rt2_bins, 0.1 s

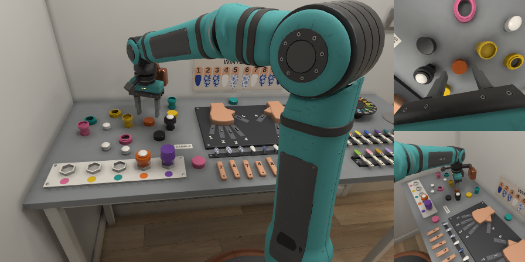R 520 444 51, 0 0 -100, 13 99 0, 57. Camera -226 234 527, 81 3 -59, 8 -100 5

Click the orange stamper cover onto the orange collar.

0 128 128 128 127 128 128 122
